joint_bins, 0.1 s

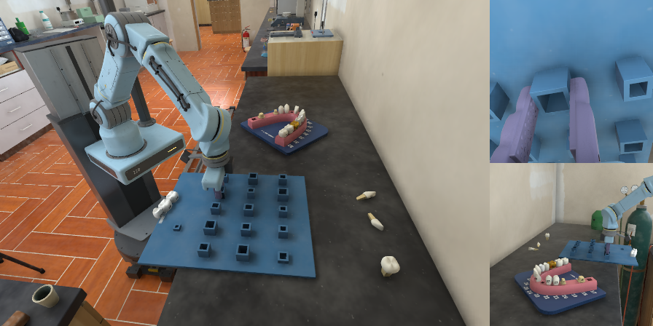R joints -2 42 -7 86 -10 62 -55, 638 -26 30, 0 0 -100, -51 86 0, 27. Torso joints 451. Camera 1017 -368 491, -51 61 -61, 79 61 -6

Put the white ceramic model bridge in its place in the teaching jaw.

129 128 128 128 128 128 127 131 128
